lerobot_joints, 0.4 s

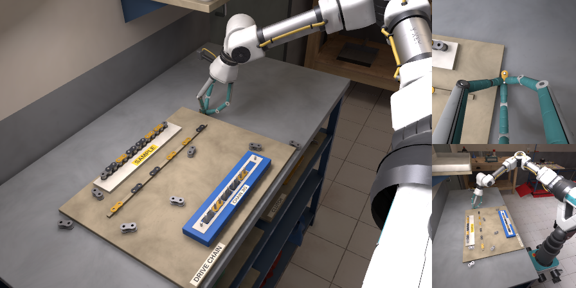R joints -46 115 34 102 94 -46 142, 661 -459 20, 37 9 -92, -31 -93 -21, 3, tips 0 -8 199, 8 4 200, -6 3 199. Torso joints 277. Base. Camera 104 314 694, 43 -63 -65, -84 -54 -3
{"j1.pos": -45.9, "j2.pos": 115.4, "j3.pos": 33.8, "j4.pos": 101.6, "j5.pos": 94.4, "j6.pos": -45.8, "j7.pos": 141.7, "grip.pos": 2, "thumb_x.pos": 0.0, "thumb_y.pos": -7.5, "thumb_z.pos": 199.1, "index_x.pos": 7.9, "index_y.pos": 4.4, "index_z.pos": 199.5, "middle_x.pos": -6.0, "middle_y.pos": 3.2, "middle_z.pos": 199.1, "t1.pos": 277.0, "forward.pos": 0.0, "left.pos": 0.0, "turn_left.pos": 0.0}

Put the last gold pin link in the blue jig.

{"j1.pos": -42.6, "j2.pos": 114.6, "j3.pos": 34.5, "j4.pos": 102.1, "j5.pos": 96.7, "j6.pos": -49.4, "j7.pos": 138.8, "grip.pos": 0, "thumb_x.pos": 0.0, "thumb_y.pos": -4.4, "thumb_z.pos": 198.0, "index_x.pos": 3.4, "index_y.pos": 2.5, "index_z.pos": 197.9, "middle_x.pos": -1.7, "middle_y.pos": 0.6, "middle_z.pos": 198.0, "t1.pos": 277.0, "forward.pos": 0.0, "left.pos": 0.1, "turn_left.pos": 0.0}
